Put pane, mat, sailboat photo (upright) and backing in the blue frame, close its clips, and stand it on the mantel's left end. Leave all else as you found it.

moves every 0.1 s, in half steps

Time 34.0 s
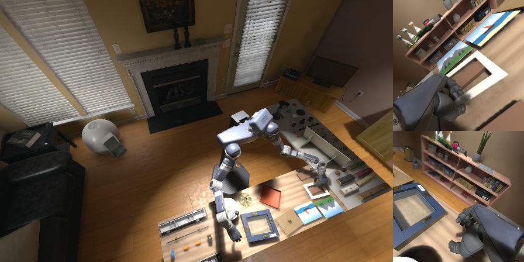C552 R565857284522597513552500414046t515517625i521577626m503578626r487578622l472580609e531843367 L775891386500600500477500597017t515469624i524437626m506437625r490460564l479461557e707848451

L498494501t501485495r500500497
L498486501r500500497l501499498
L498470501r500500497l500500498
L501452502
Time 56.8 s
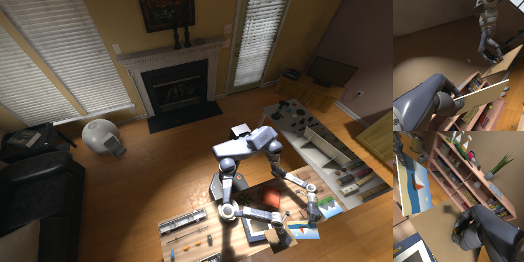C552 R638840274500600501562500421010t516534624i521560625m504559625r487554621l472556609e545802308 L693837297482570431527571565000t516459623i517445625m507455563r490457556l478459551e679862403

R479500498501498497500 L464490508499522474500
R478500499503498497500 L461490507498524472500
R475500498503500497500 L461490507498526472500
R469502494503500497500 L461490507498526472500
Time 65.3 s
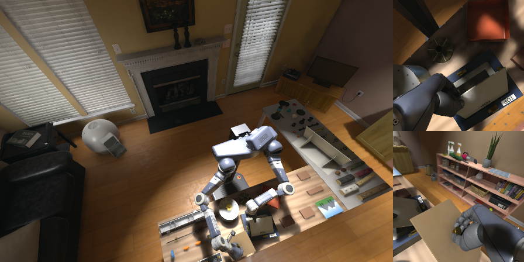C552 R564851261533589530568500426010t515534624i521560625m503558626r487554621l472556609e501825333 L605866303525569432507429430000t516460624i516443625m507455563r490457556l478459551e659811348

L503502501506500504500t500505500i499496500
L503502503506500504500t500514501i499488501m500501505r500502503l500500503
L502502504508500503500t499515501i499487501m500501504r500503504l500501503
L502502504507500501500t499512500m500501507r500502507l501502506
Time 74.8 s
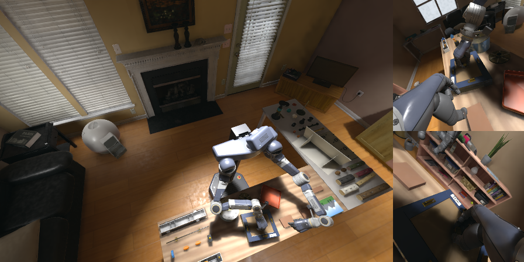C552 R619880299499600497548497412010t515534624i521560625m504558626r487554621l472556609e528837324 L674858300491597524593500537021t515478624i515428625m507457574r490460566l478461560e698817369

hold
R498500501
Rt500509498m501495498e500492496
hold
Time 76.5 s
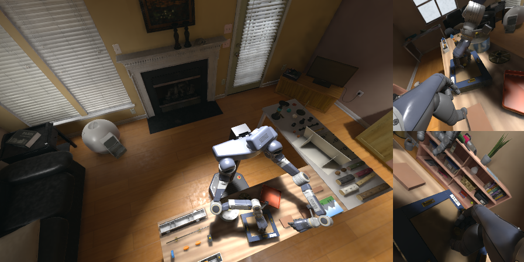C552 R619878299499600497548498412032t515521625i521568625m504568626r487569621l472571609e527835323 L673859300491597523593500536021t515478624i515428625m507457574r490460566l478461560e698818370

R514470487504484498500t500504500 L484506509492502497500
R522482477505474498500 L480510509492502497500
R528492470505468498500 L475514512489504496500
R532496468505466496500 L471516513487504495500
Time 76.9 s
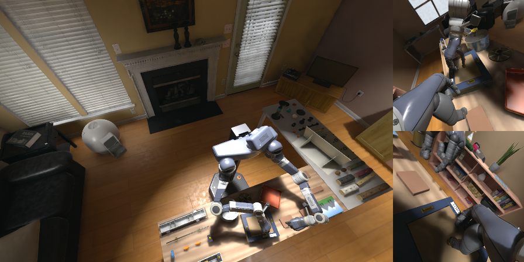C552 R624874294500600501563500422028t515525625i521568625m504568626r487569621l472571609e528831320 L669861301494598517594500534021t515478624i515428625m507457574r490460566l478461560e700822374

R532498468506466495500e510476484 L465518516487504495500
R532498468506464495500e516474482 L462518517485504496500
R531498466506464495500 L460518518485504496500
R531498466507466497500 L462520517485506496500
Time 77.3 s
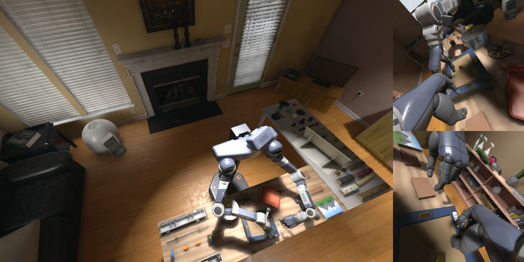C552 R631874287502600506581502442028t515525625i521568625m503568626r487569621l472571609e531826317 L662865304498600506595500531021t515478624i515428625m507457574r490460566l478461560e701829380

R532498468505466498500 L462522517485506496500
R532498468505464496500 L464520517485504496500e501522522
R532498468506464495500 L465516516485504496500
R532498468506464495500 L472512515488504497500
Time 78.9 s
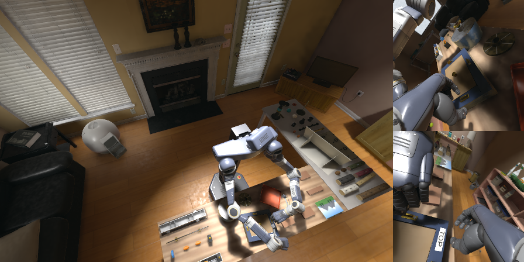C552 R645874273502599517600500490028t515525625i521568625m503568626r487569621l472571609e559822313 L649872308503599486597501525021t516478624i515427625m506457574r490460566l478461560e700839388

Lt547465486i504453490m497471545r498491535l500500516
Lt546447469i506442477m497419543r494449553l492478540
Lt519440457i509458478m499400512r493405529l483435535
Lt494451463i508477482m501428485r495414498l481422507
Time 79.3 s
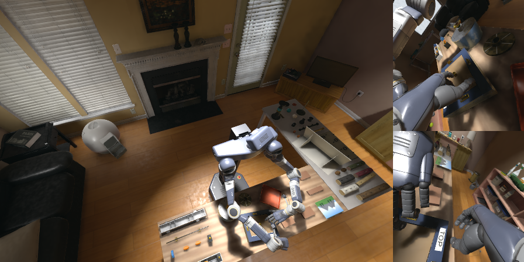C552 R645874273502599517600500490028t515525625i521568625m503568626r487569621l472571609e559822313 L649872308503599486597501525036t572424595i521367607m503381624r484407622l471435603e700839388

Lt490474479m501470483r499454482l487446486
Lt494493495i501500500m500494495
Lt498508507i494523519m500521513r500505504l499497497
Lt492522513i491555529m500570514r502543516l503521512
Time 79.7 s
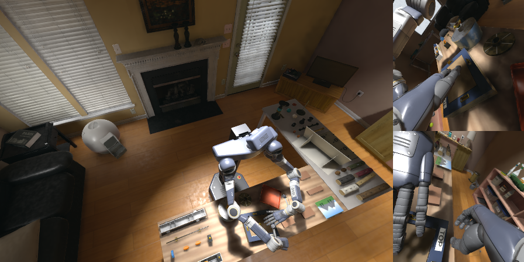C552 R645874273502599517600500490028t515525625i521568625m503568626r487569621l472571609e559822313 L649872308503599486597501525024t561401578i524365606m504359613r483364606l458381589e700839388

Lt481534512i493579521m501595480r505585497l511558511
Lt469541501i497563506m502572453r506582459l518574479
Lt472534493i500534498m501530457r505547451l514552461
Lt481522493i500509498m501505481l510518467
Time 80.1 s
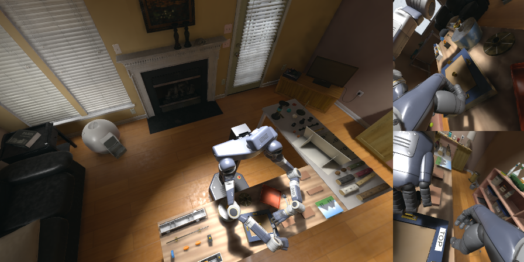C552 R645874273502599517600500490028t515525625i521568625m503568626r487569621l472571609e559822313 L649872308503599486597500525000t531445585i517448626m506456580r490459579l475460576e700839388

Lt492509497i500504499m501501494
Lt497502497r500500494l501500494
Rt504502500i500505501m500501500 Lt499501499l500500496
Rt528514498i501523500m500512503r500505502l500501500 Lt499501498l500500497
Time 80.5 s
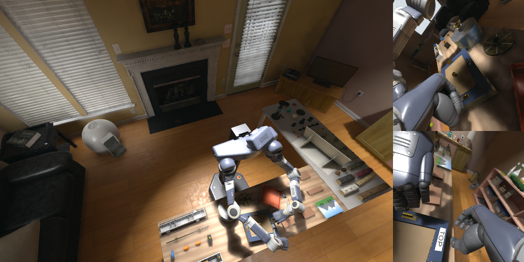C552 R645874273502599517600500490028t516526625i521569626m503568626r487569621l472571609e559822313 L649872308503599486597501525000t523455582i517451625m506457575r490460567l478462561e700839388

Rt547533485i504551490m500544502r499522503l497509500
Rt545551469i505560477m501562492r497551494l492527494 Lt498500499i500501500
Rt519558458i504544476m501565474r496561480l490541483
Rt493547463i502523483r497547476l493535481 Lt499500500
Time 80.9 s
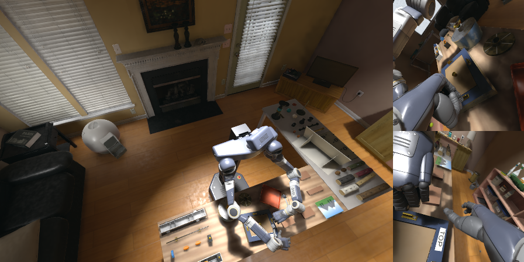C552 R645874273502598517600500490041t572577594i526633607m504635619r484620616l464599603e559822313 L649872308503599486597501525000t521455580i517452625m506457575r490460566l478462560e700839388

Rt485526481i501509491r498523483l496522483
Rt490508496i499500501m500503497l498509492
Rt497494506i493477519m499480514r500496504l499502498
Rt495479512i490447527m499432520r502455521l502482513
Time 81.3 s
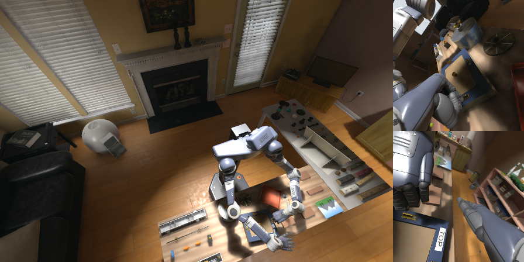C552 R645874273502599517600500490024t557601578i524635607m504646610r482642601l460621587e559822313 L649872308503599486597501525000t521456580i517452625m506457575r490460566l478462560e700839388

Rt486466511i493422520m501403487r506411503l510439512
Rt473458501i498437506m503424457r507413463l516423482
Rt471462494i501464497m501465453r505451446l512446460
Rt480476493i500489498m501492476l509483465
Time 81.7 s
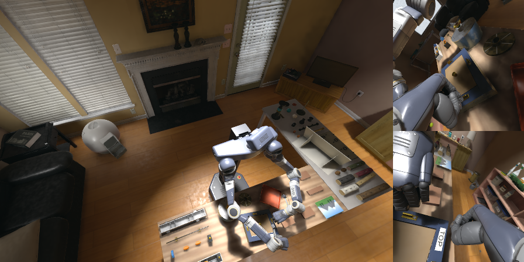C552 R645874273502599517600500490000t531556585i517555626m506545582r490542578l475540576e559822313 L649872308503599486597501525000t521456580i517452625m506457575r490460566l478462560e700839388

Rt492491496i500496499l503498485
Rt497496498i500497499l501500495
R499502503i500496499l500500497 L498502501
R497510503i500496499 L498508501
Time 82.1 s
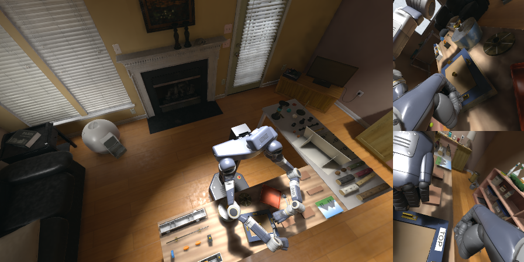C552 R645874273502599517600500490000t522545581i517550625m506543575r490541566l478539560e559822313 L649873308503599486597501525000t521456580i517452625m506457575r490460566l478462560e700839388

R497522503i500498499 L498518501
R497534503 L498528501
R498540505e513512505 L495530502
R498542505e513510505 L490520502
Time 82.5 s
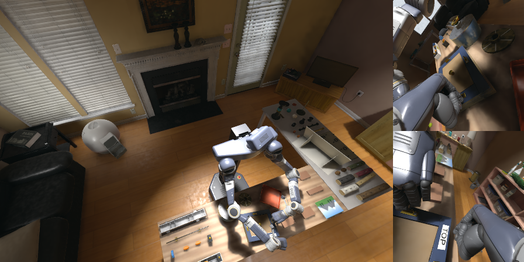C552 R645881273502598517600500491000t521544580i518546624m506543575r490541566l478539560e560824314 L648878308503599486597501525000t521456580i517452625m506457575r490460566l478462560e699841389

R498532505i500502501 L483508501
R498516505 L476502500
R499504507 L475500498i500499500
R497500508 L478500495i500499500
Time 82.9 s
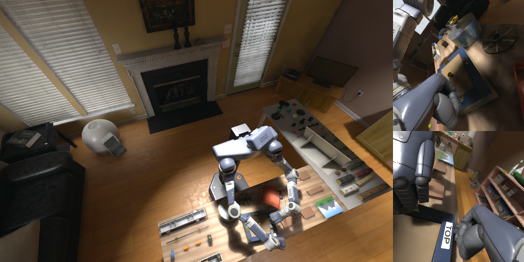C552 R645886274502598517600500490000t521544580i518547624m506543575r490541566l478539560e560826315 L644879308503599486597500525000t521456580i517454624m506457575r490460566l478462560e697842388

R496498506 L479500492i500501500
R496498506 L480498489i500499501
R496498506 L484498490i500500501
L490498492i499497501
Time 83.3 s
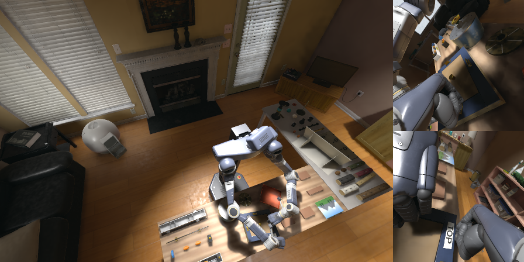C552 R645886275502599517600500490000t521544580i518548625m506543575r490541566l478539560e559827315 L640879305503599487597500525000t521456580i518455624m506457575r490460566l478462560e695841385

R498498505 L495500494
R499498507 L498500496i500498501
R498498510i499499500 L500498496i499497501
R498498514 L500498491
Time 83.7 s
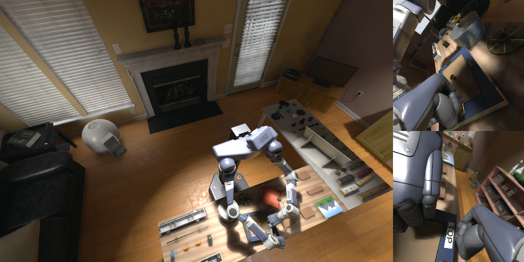C552 R645886275502599517600500490000t521544580i517549625m506543575r490541566l478539560e558827315 L640879304503599487597500525000t521456580i518453624m506457575r490460566l478462560e695841384

R498498516 L502500486
R498500521i500498499 L505498482i499495501e500486485
R499502522i500497499 L507498481
R502502523 L509498481
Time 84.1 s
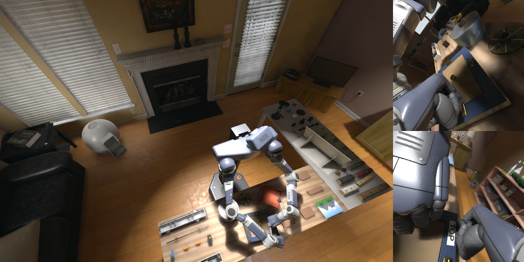C552 R644885276502599516599500489000t521544580i516556627m506543575r490541566l478539560e556827315 L639880303503599488597500525000t521456580i518457623m506457574r490460566l478462560e695839382

R503502525i501492498 L506498484i499494502
hold
R504504523i502489497 Li498492503
Ri502487497 Li498491503
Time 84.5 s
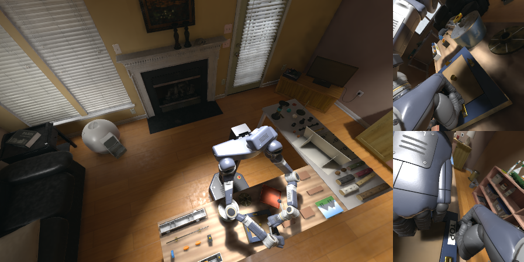C552 R644885276502599515599499489000t521544580i516558627m506543575r490541566l478539560e555828315 L639880302503599488597500525000t521457580i518458623m506457574r490460566l478462560e694839381

Ri502487496 Li497489503
R504504518i502485496 L508498490i497488504
R504504509 L506498499
R502492499i503485495 L505490506i497489504
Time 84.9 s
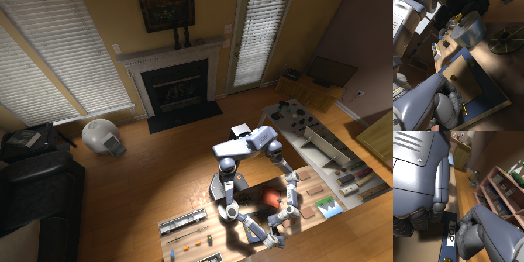C552 R645885276502599516599500489000t521544580i516553626m506543575r490541566l478539560e557827315 L640880303503599488597500525000t521456580i518455623m506457574r490460566l478462560e695840382

R502468490i503485495 L501478513i497490503
R491448491502496499500i503486494 L488472521499498498500i497491502
R469444499 L467478528502496499500i498496501
R441458509500494500500i500499500e443490491 L442488531505492502500i501505499
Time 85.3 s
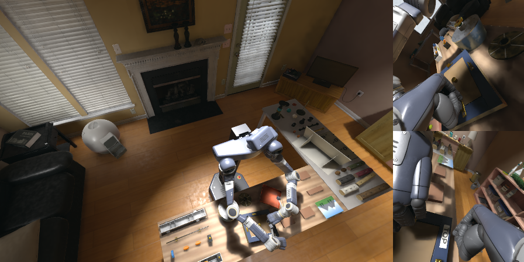C552 R642877274502598518600500491000t521542581i518541622m506543575r490541566l478539560e555824314 L637875307504599487596500527000t521456580i516444627m506457574r490460566l478462560e696840384

R412480520502492499500i499503501 L422496531505490502500i501507498
R398496527503492501500i499504501 L413500531507488501500i501507498
R394502528503490501500 L410502534508488503500e476506480
R397502529503490501500 L413502535506488504500e475506478
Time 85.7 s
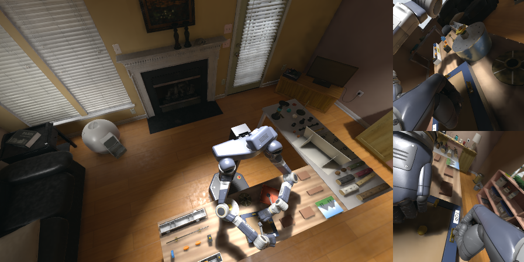C552 R621875278500598518600500498000t521543581i518543623m506543575r490541566l478539560e536827316 L619875313503600493594500535000t521456580i517452625m506457574r490460566l478462560e691842381

R397500529503490501500 L415502534506488504500e470508476
R397500529504490500500 L414502533506488504500
R399500528504490500500e432508535 L417502531505490502500
R410502525502492499500e442504533 L427502529505490502500
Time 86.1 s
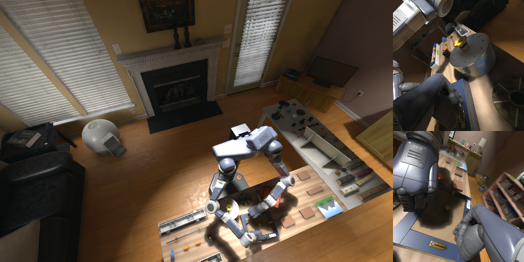C552 R599875284499598520600500505000t521543581i518543623m506543575r490541566l478539560e519831324 L600876320501600498590500543000t521456580i517452624m506457574r490460566l478462560e684844375

R429500519500494500500 L446502522503492503500
R457500513503496501500 L469500514503496501500
R485498507 L490500507
hold
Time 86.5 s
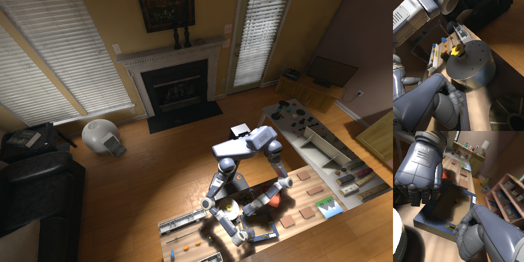C552 R588875287499598521600499508000t521543581i518543623m506543575r490541566l478539560e512831328 L592876323501600500589499546000t521456580i517452624m506457574r490460566l478462560e680844373

hold
hold
L500498504
hold
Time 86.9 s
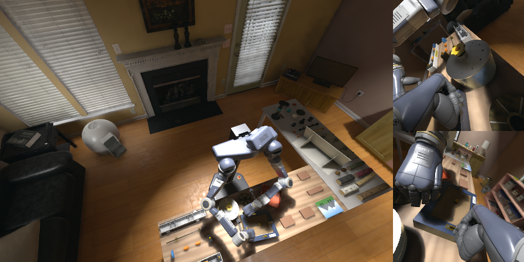C552 R588875287499598521600500508000t521543581i518543623m506543575r490541566l478539560e513831328 L592876323500600500589500546000t521456580i517452624m506457574r490460566l478462560e680844373

hold
hold
L504500500
R503498503
hold
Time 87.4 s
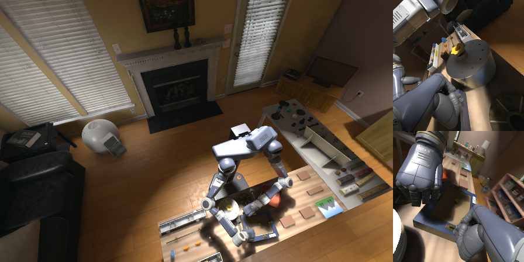C552 R589875287499598521600500508000t521543581i518543623m506543575r490541566l478539560e513831328 L592876323500600500589499546000t521456580i517452624m506457574r490460566l478462560e680844373

hold
hold
R501506502498498501500 L501506502
R500512500 L500514500500498500500
R504518498500498500500 L499526498
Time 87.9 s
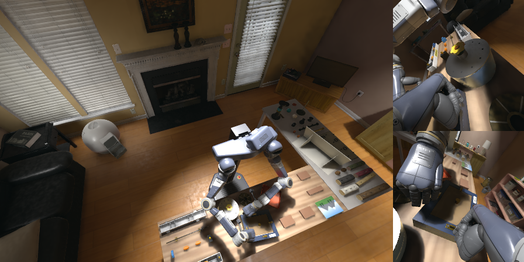C552 R589876287498598521600500509000t521543581i518543623m506543575r490541566l478539560e513832328 L592878323501600500588499547000t521456580i517452624m506457574r490460566l478462560e680845373

R506518499 L498534496498498501500
R512512501 L498534496498498501500
R516504502 L499528498
R520500504 L499516498
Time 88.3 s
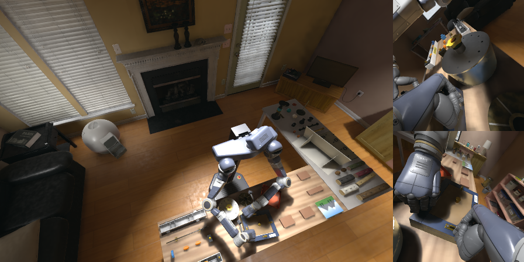C552 R591879286498598521600500509000t521543581i518543623m506543575r490541566l478539560e515833327 L592885322500600500588500548000t521456580i517452624m506457574r490460566l478462560e678848376

R521500508 L501504497
R522498510500498500500i499503501 L501498497
R521498512i499504502 L504498498
R517498514 L504498498
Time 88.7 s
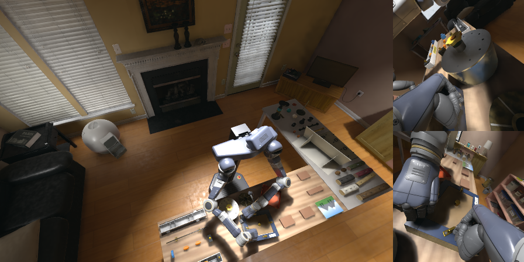C552 R595879288498598521599500510000t521543581i518544623m506543575r490541566l478539560e517833326 L592886321500600500588500548000t521456580i517452624m506457574r490460566l478462560e678848375

R514500516i499505502 L501498497
R510500513i499505502
R507500510i499505502 L502498499
R503498507
